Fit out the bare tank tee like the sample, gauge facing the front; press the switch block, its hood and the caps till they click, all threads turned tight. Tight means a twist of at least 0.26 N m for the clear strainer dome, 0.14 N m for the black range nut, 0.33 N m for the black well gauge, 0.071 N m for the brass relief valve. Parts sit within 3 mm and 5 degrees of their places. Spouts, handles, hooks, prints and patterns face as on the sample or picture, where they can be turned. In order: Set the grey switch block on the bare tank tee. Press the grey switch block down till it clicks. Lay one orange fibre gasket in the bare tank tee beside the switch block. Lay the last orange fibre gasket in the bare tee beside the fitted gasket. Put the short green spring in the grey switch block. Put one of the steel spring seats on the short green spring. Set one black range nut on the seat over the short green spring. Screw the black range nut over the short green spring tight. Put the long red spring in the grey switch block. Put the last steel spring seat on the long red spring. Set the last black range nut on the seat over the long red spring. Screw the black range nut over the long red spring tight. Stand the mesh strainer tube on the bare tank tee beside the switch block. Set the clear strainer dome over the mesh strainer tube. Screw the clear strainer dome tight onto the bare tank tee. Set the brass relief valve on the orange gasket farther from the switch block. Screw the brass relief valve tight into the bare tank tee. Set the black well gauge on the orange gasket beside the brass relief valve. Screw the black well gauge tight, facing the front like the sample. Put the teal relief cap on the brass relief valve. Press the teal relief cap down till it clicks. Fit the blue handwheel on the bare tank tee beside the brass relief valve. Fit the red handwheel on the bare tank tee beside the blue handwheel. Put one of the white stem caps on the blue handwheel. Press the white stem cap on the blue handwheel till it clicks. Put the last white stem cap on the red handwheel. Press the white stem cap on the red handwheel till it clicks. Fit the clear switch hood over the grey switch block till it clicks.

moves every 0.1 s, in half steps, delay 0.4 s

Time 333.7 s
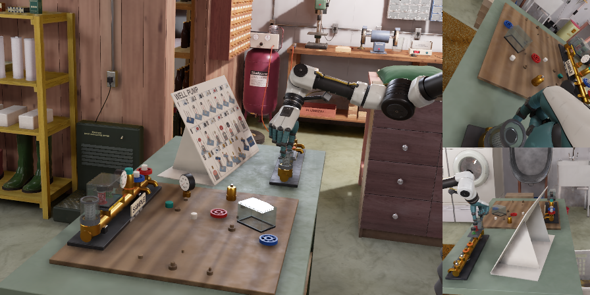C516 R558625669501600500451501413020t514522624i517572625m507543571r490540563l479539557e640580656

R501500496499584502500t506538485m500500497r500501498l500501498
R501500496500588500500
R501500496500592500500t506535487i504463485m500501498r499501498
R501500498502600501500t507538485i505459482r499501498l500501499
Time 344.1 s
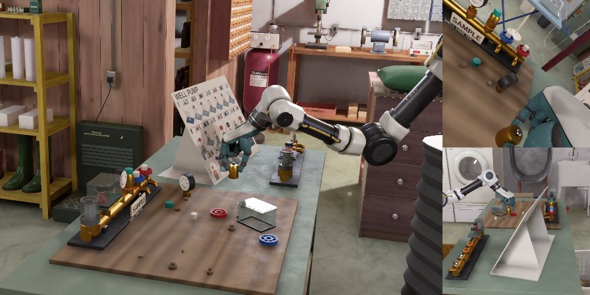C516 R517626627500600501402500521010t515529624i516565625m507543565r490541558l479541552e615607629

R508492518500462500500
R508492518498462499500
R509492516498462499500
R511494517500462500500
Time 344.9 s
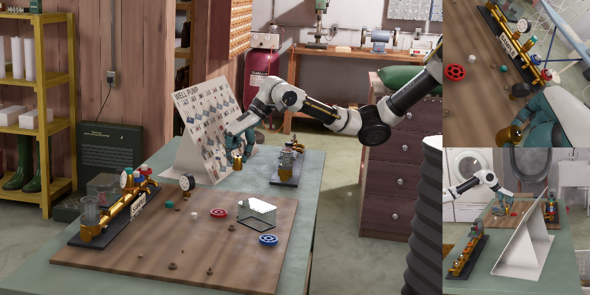C516 R519622635500600500405500468010t515529624i516565625m507545562r490542556l478542551e618600652

R508492518500460500500
R509492516500460500500
R509492516500462500500
R508492518500462500500
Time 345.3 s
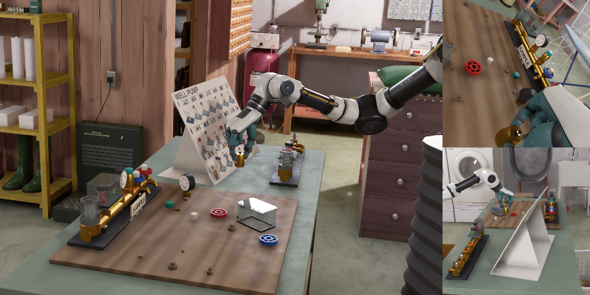C516 R521621639500600500418500443011t515529624i516565625m507545562r490542556l478542551e617593661

R508494518500462500500
R508492518500462500500
R509492516500460500500t503519494r500501499
R509494516500462500500
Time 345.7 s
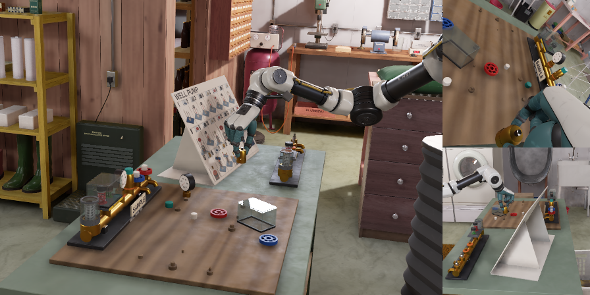C516 R522619643499600500436500423011t515529624i516565625m507545562r490542556l478542551e615588665

R508496512500468500500
R507496509500476500500
R505496504
R504498501
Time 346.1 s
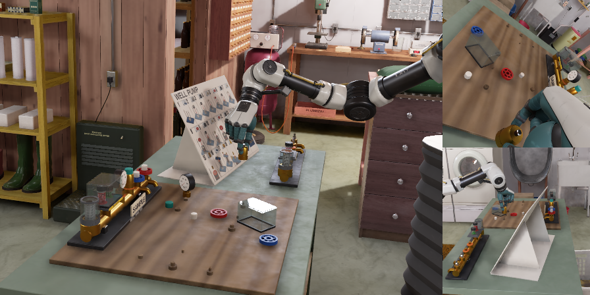C516 R523618646499600500460499409011t515529624i516565625m507545562r490543556l478542551e610584664

hold
hold
B500499497
B501497486
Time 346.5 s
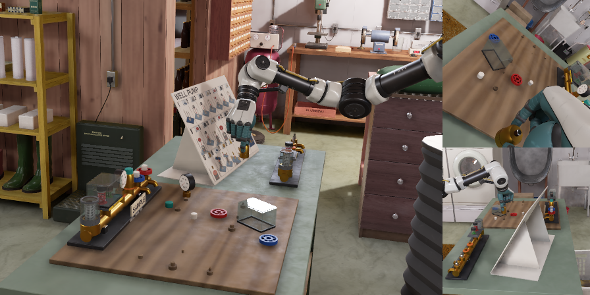C516 R524617648499600499473499404011t516529624i516565625m507545562r490543556l478542551e606582662

B503493471
B504490457
B505487446
B505485438
B505483431
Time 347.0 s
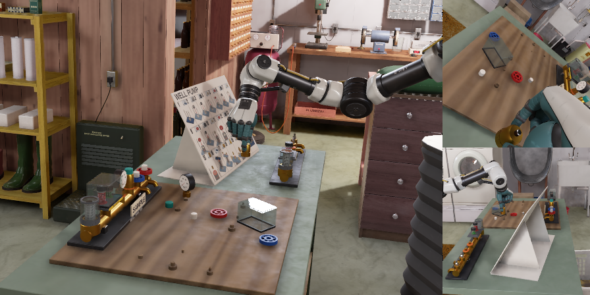C516 R526617653499600500470500405011t516529624i516565625m507545562r490543556l478542551e607582664

B505483428
B505483429
B505485435
B505486441
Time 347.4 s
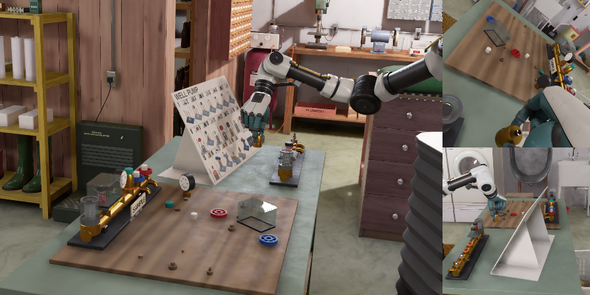C516 R538617683499600500454499411011t516529624i516565625m507545562r490543556l478542551e619582678

B504489453
B503492465
B502495480
hold
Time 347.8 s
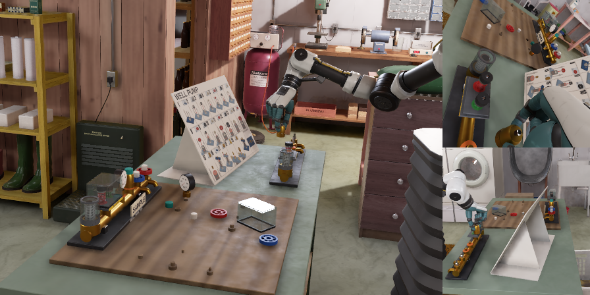C516 R560617715499600500436499423011t516529624i516565625m507545562r490543556l478542551e639582694

hold
hold
hold
hold
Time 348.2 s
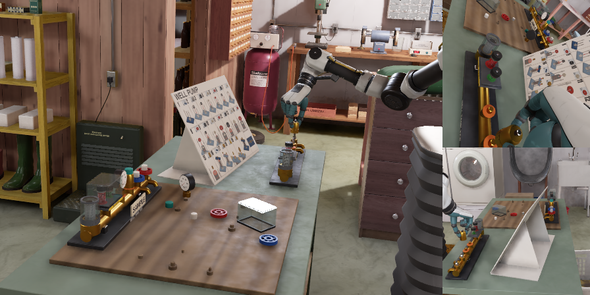C516 R572617728499600500430499429011t516529624i516565625m507545562r490543556l478542551e650582700

R500508500500492500500
R496518499500484500500
R494526498500476500500
R494530498503472499500
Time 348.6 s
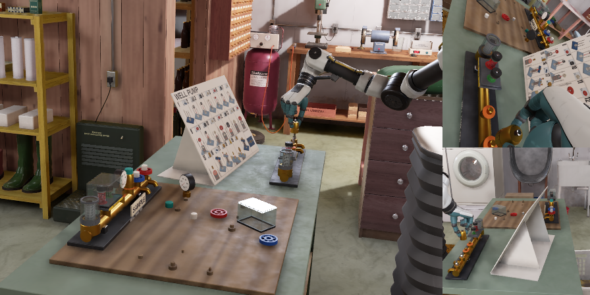C516 R571617727499600500430499429011t516529624i516565625m507545562r490543556l478542551e650582700

R497530497501476498500
R500528496501484498500
R503518497
hold
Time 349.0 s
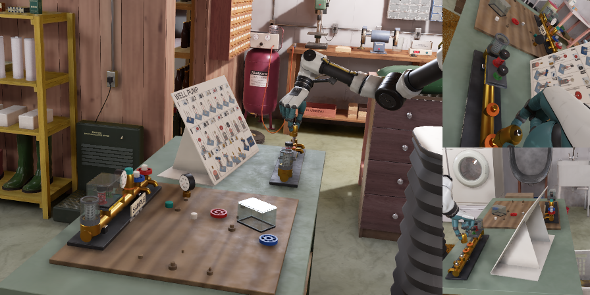C516 R571620728499600500437499423011t516529624i516565625m507545562r490543556l478542551e644581698

hold
hold
hold
hold
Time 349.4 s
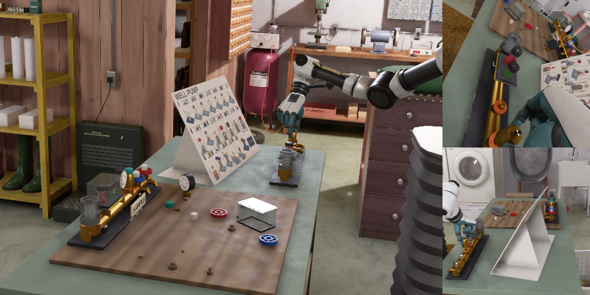C516 R570626727500600500447500415011t516529624i516565625m507545562r490543556l478542551e637580695

R500504496499500502500
R500508496
R501510496
R503508499
R501508498
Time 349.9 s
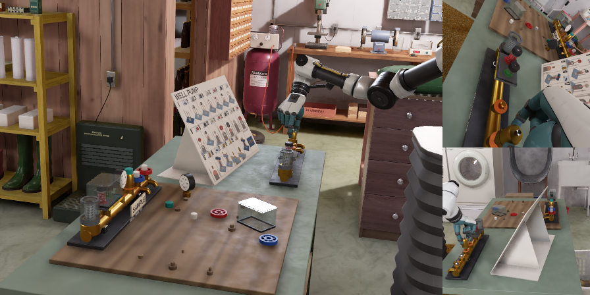C516 R570626727500600500447500415011t516529624i516565625m507545562r490543556l478542551e638581695

R501510496
R501510496
R503508497
hold
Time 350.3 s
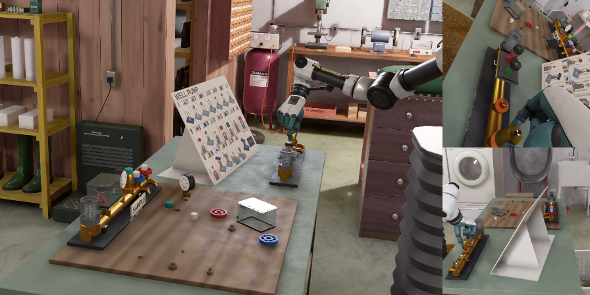C516 R570628727500600500447499415011t516529624i516565625m507545562r490543556l478542551e637581695

hold
R503502499502532501500t504528490i504473489m500500501
R503502499502566501500t505533486i506468485
R505502498500586500500t504534485i505467484
R503502497498590499500
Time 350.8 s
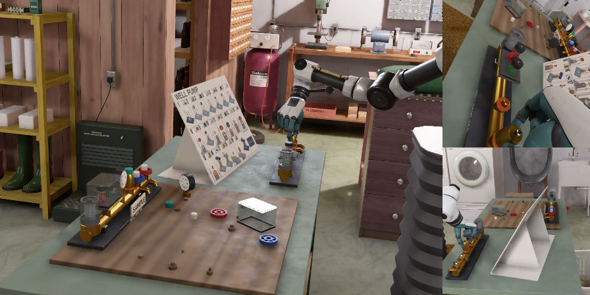C516 R570629727500600500447499415011t516529624i516565625m507545562r490543556l478542551e637581695

R501502496500592500500
R501502496499592502500
R501502496499592502500
R501502496500592500500
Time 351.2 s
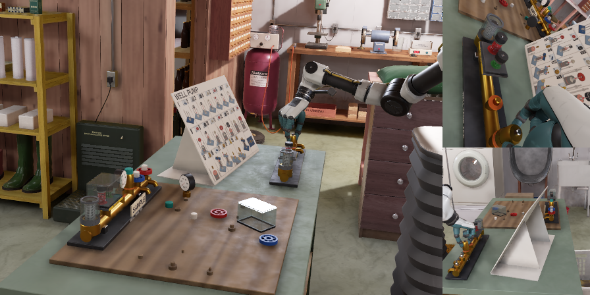C516 R570629727500600501420500439010t517530624i515565625m507545563r490543556l478542551e652587697

R500502496502594501500
R500502496502600501500
R500502496500604500500
R500502496500608500500
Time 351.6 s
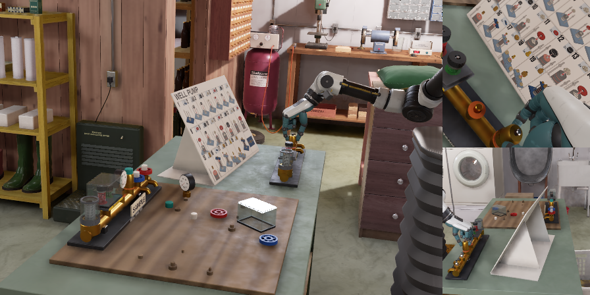C516 R570629727500600500400500498009t517531624i515565625m507545563r490543556l478542551e667591697

R500502496501608498500
R500502496501608498500
R499502497501606498500t502533485
R499502497501608498500
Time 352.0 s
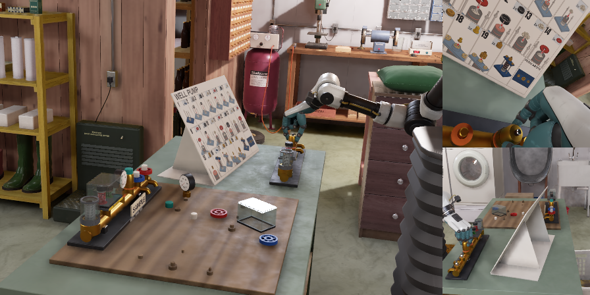C516 R570629727500600500421500562009t517530624i515565625m507545563r490543556l478542551e663602685

R499502497501608498500
R499502497499610497500
R499502497499608497500
R499502497501582498500
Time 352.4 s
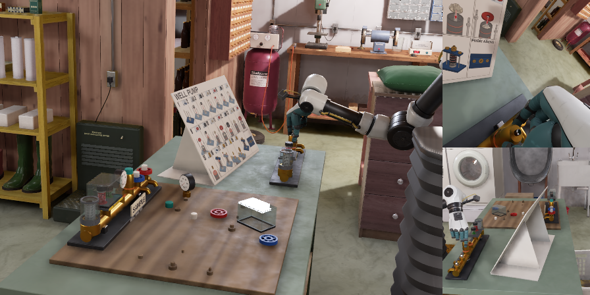C516 R570629727499600500474500597009t517530624i515565625m507545563r490543556l478542551e645607670

R501502496501540498500
hold
R503502497498502499500
hold
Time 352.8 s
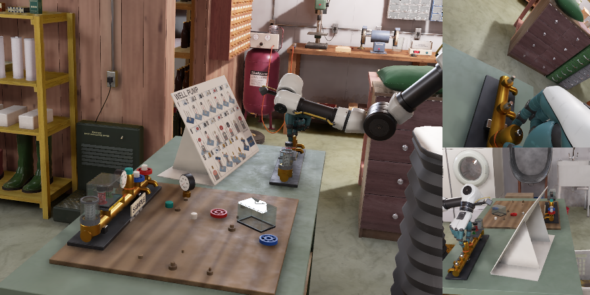C516 R570629727500600500547500588010t515530624i515565625m507545563r490543556l478542551e625597666

R501502496
Rt503524491i504475490
Rt501507498i501492498
R503502499499498502500t500499500i500501500
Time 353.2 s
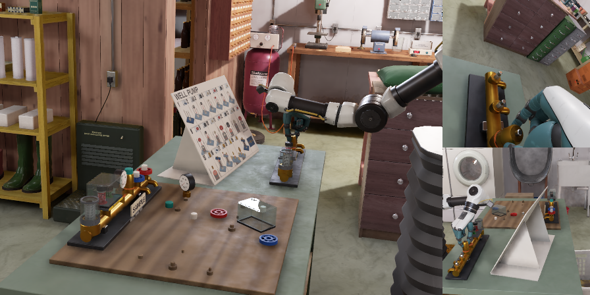C516 R570630727500600501569499572009t514530624i515565625m507545563r490543556l478542551e621593666

Rt500497500i500503500
Rt500494500i500505500r500500501
R501502498500492500500t500491500i500508500m500499505r500499502l500498504
R501500498500476500500t500493500i500505500m500498507r500498506l500499503
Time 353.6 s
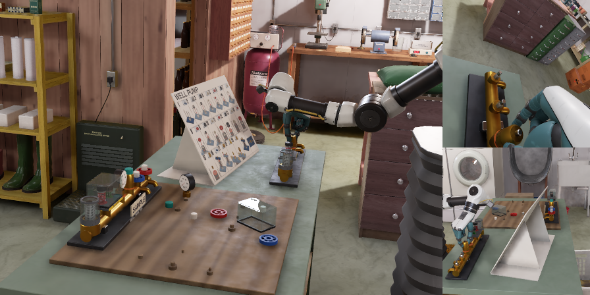C516 R570629727501600500569499572010t514530624i515565625m507545563r490543556l478542551e620593666

R503500499500440500500t500497500i500502500m500498508r500499504l501498504
R503500499500406500500m500500506r500497504l501499504
R503500499500386500500r500498503l501499504
R503500497502382501500m500501502r500499503l500500503
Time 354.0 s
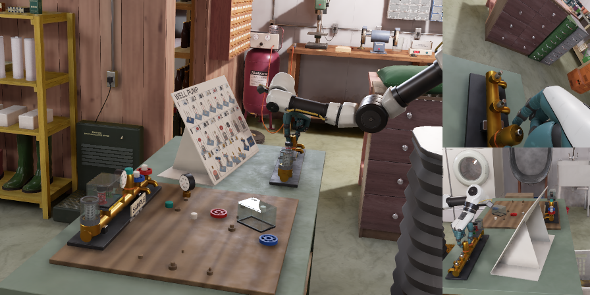C516 R570630727500600500567500574019t514524624i515571625m507545564r490542557l478541552e621594666

R501500498502382501500r500500502
R499500497500382500500r500500502l500500501
R499500497500382500500r500501502
R501500496499384502500
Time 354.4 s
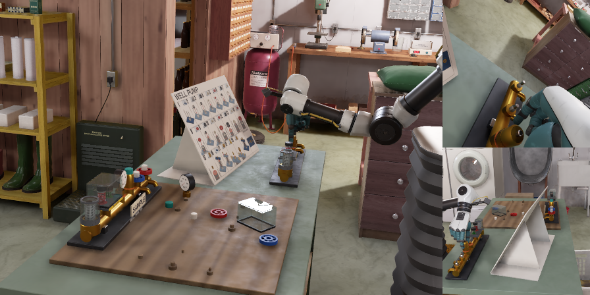C516 R570630727500600499518501598023t514520624i515573625m507544573r490539563l479539557e635604667

R501500496497386501500
R499500497497392501500
R498500499497400501500
R500500500497406501500
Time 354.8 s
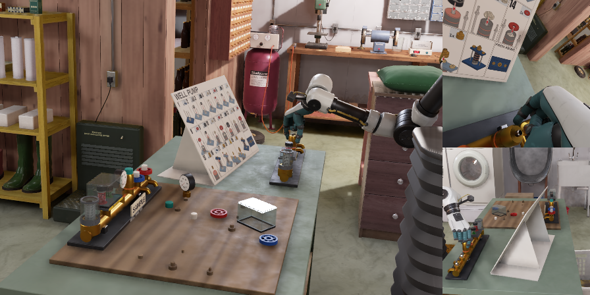C516 R570630727501600500449500586023t514521624i515573625m507544574r490539565l478539559e657606678

R498500499497410501500
R499500502497412501500
R500500500500410500500
R500500500500408500500
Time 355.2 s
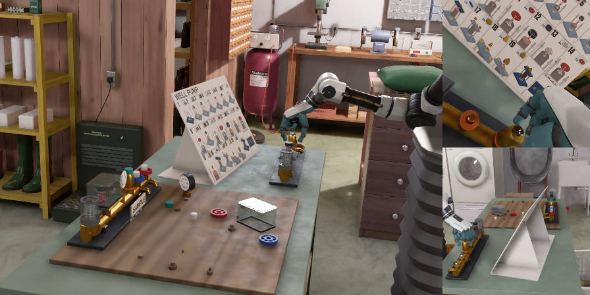C516 R570630727501600501401501517023t514521624i515573625m507544574r490540566l479539559e667595694

R499500497500410500500
R499500497499416502500
R500498496500446500500
R502498494500478500500
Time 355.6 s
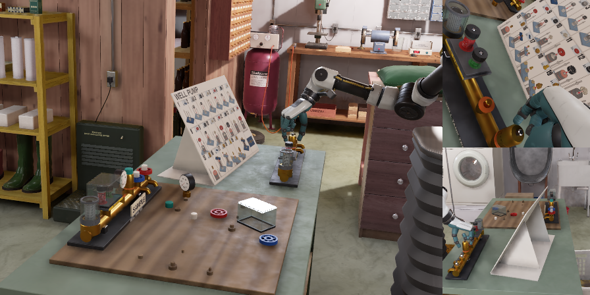C516 R570630727501600501410501456023t514521624i515573625m507544574r490540566l479539559e658588698

hold
hold
hold
hold
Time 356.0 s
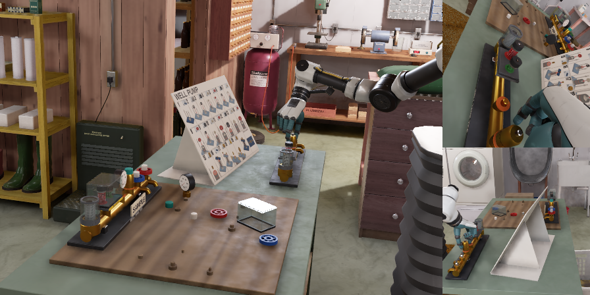C516 R570630727500600500445500416023t514521624i515573625m507544574r490540566l479539559e638582695

R499502497t500504500i500496500
R498500499
Ri500496500
Rt500503500i500496500
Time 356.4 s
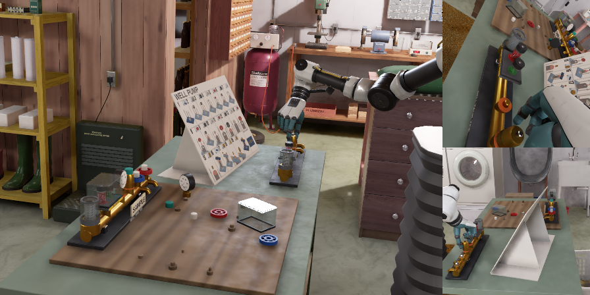C516 R570630727500600500447500415023t514521624i515573625m507544574r490540566l479539559e638582695

Rt500503500i500496500
Rt500503500i500496500
R501500496500502500500t500503500i500496500
R501500498500508500500t500503500i500498500
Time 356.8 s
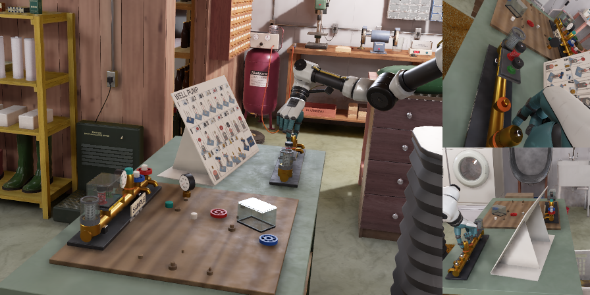C516 R570630727500600500447500415018t515524624i515570625m507544574r490540566l479539559e637581694

R503502499502534501500t501505499i501494499
R503502499502564501500t502519494i503482494m500500498r500500498l500500498
R505502498500582500500t503531488i505470487m500500497r500500497l501500497
R503500497498588499500t504533486i506467484
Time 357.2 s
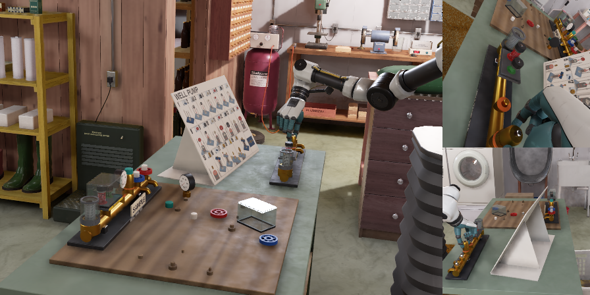C516 R570630727500600500446500416013t515527624i515566625m507544574r490540566l479539559e637581694

R502500494500592500500t506533486i506466484m500500497r500500497l501501497
R502500494499592502500m500500497r500500497
R500500494501594503500m500500497l500500498
R500500496500594500500m500500497r500500497l500500498
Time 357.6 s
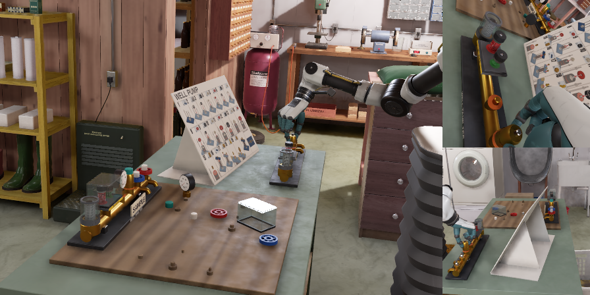C516 R570630727500600501419501441010t514530623i516564625m507544572r490540564l479539558e652587697

R500500496500598500500
R500500496502602501500m500500497r500501497l500501498
R500500496502604501500
R498500495502606501500m500500497l500501498
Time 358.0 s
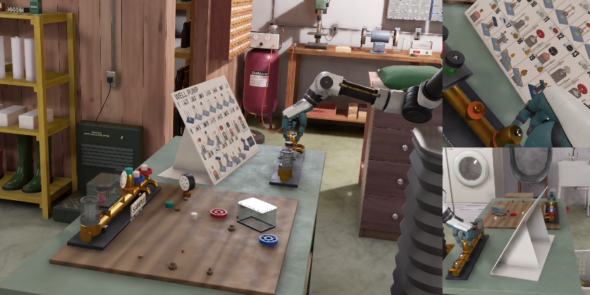C516 R570630727501600500400501492009t513530624i515564625m507544569r490540561l479540555e666592696

R497500497500610500500m500501498r499501498
R497500497501608498500
R497500497501608498500
R497500497501608498500t508533485r500502499l500501500
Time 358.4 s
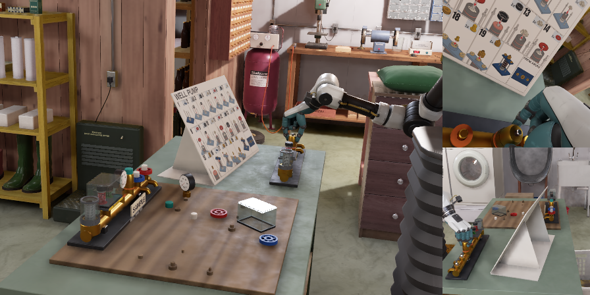C516 R570630727500600500418500557009t513530624i515564625m507544565r490541558l479540553e662603684

R497500497501608498500
R496500499501608498500
R496500499501608498500
R496500499503578499500
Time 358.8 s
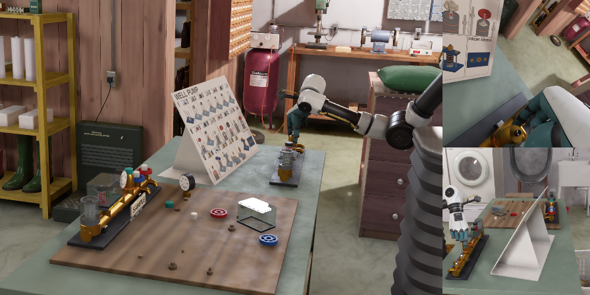C516 R570630727500600499487501599010t513530624i515564625m507545563r490542556l478541551e644606670

R498500499503540499500
hold
hold
R501500498
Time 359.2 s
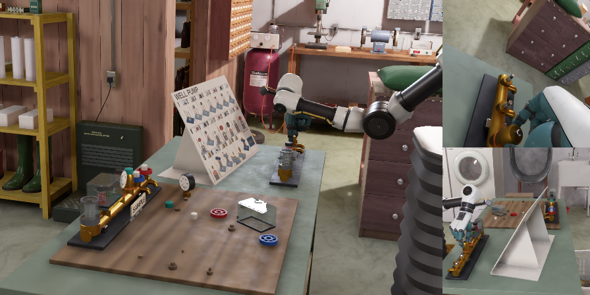C516 R570630727500600499557501582010t513530624i515564625m507545563r490543556l478542551e625597666

hold
hold
hold
hold
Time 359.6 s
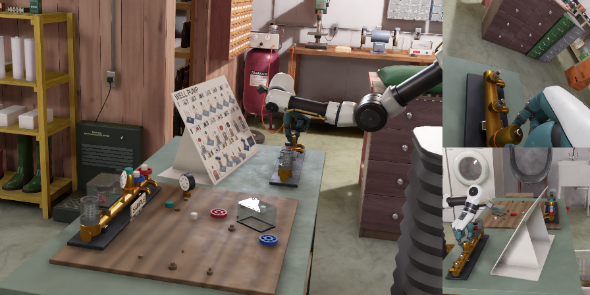C516 R570630727500600500571500571010t513530623i515564625m507545563r490543556l478542551e620593666

R497500501t504518495i503482494
Rt499500500i500499500
Rt500498500i500502500
R497500501499498502500t501496500i500504500
R500500500500490500500t501492500i500508500m500500502r500499502l500499501
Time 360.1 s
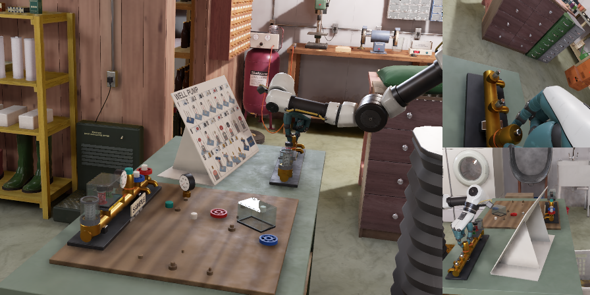C516 R570630727500600500571500571010t514530624i515564625m507545563r490543556l478542551e621593666

R501500498500476500500t502492500i500508500m500499507r500496503l501498505
R501500496500442500500t501495500i500504500m499498507r500499505l500499503
R503500497500406500500t501499500m499499507r500499503l501499506
R505500498500386500500i500499500m499500505r500501505
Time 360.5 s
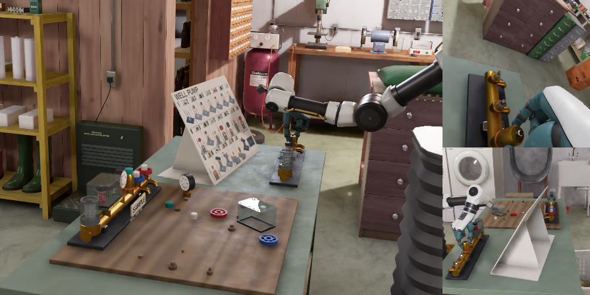C516 R570630727500600500570500571014t513527624i515567625m507545563r490543556l478542551e620593666

R503500497500382500500m500500502l501499504
R501500498500382500500m500500502r500501503
R499500497500384500500r500500502
R499500497499384502500
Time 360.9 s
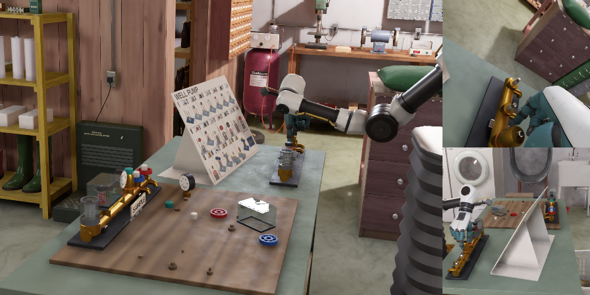C516 R570630727500600499530501595023t515520624i515574625m506543571r490541561l478540556e630601666

R499500497499384502500
R499500497499386502500r500499501
R499500497499390502500
R501500498497396501500
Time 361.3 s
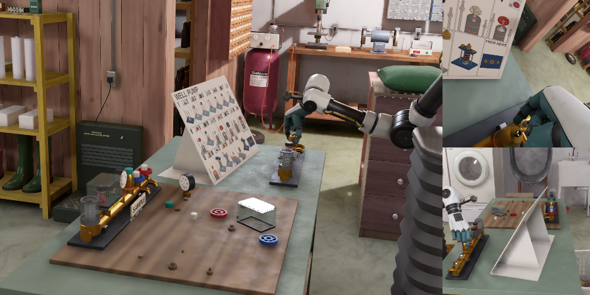C516 R570630727501600500451501587023t515520624i515573625m506543574r490541565l479539559e651607674

R500500500497404501500
R498498499497410501500
R500500500498410499500
R500500500500408500500
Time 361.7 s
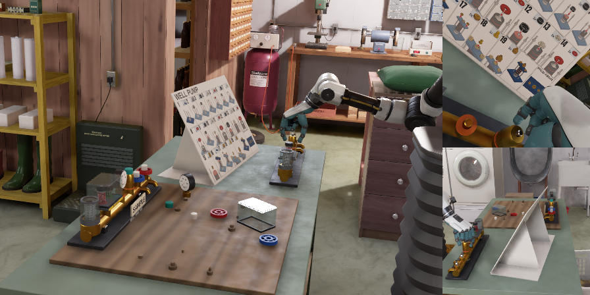C516 R570630727501600501404501527023t515521624i515573625m506543574r490540566l479539559e666598690

R498500499499410502500
R498500499499412502500
R501500498500416500500
R501498496500442500500
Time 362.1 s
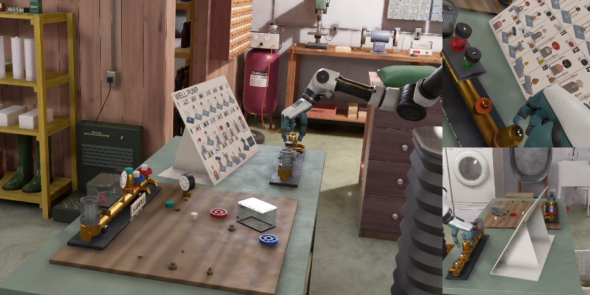C516 R570630727501600501407501464023t515521624i515573625m506543574r490540566l479539559e662590697

R502498494500474500500
R503500497
hold
hold
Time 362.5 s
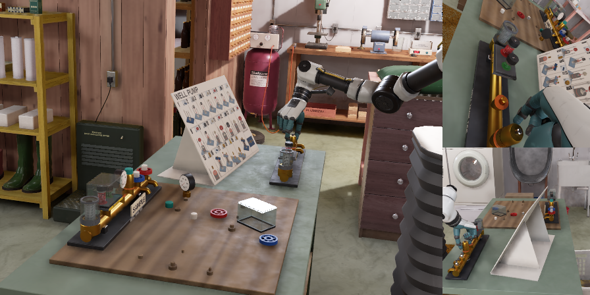C516 R570630727500600500442500418023t515521624i515573625m506543574r490540566l479539559e641584695

Rt500504501i500495500
R501500496
Rt500504500i500495500
Rt500505500i500495500
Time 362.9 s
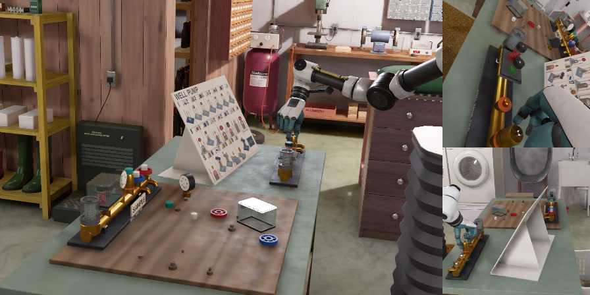C516 R570630727500600500447500415023t515521624i515573625m506543574r490540566l479539559e637581694

R503500499500502500500t500505500i500495500
Rt500504500i500495500
Ri500499500
R501500498502506501500t501513496i502486496m500500499r500500499l500500499
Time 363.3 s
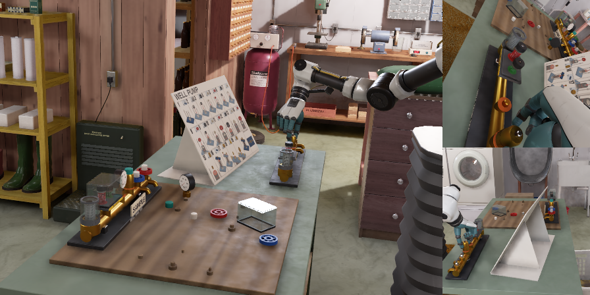C516 R570630727500600500447500415016t515525625i515569626m506543574r490540566l479539559e637581694

R503502499502536501500t502526491i504474490m500500497r500500497l500500497
R503502499500568500500t504535484i507465483
R503500499500586500500t503534485m500500497r500500497
R503500497500590500500t503534485i507465483m500500497r500500497l501501498
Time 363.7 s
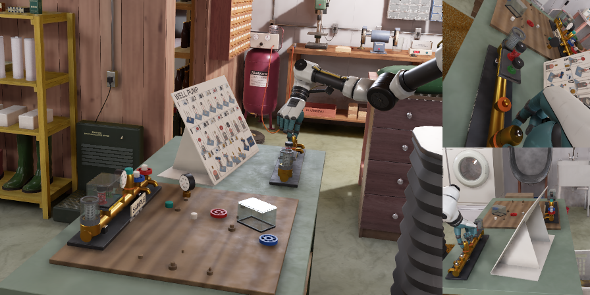C516 R570630727500600500446500416012t515528625i515566626m506543574r490540566l479539559e637581695

R501500496500594500500m500500497l501501498
R501500496500594500500m500500497r500500497l501501498
R501500496499594502500m500500497r500500497l500500498
R501500496502596501500
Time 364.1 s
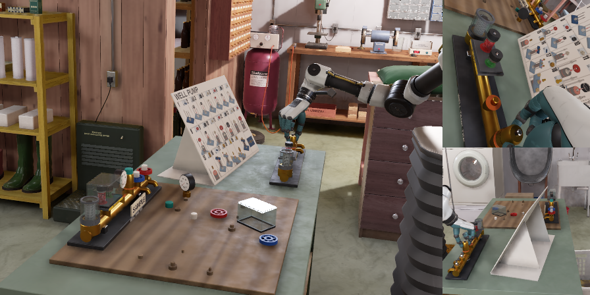C516 R570630727501600501415501448009t516530624i515565625m506543570r490540562l479539556e652587697

R499500497502598501500m500500497r500501498l500500498
R499500497502602501500
R501500498500604500500
R501500498501608498500m500501498r499501499l500501499
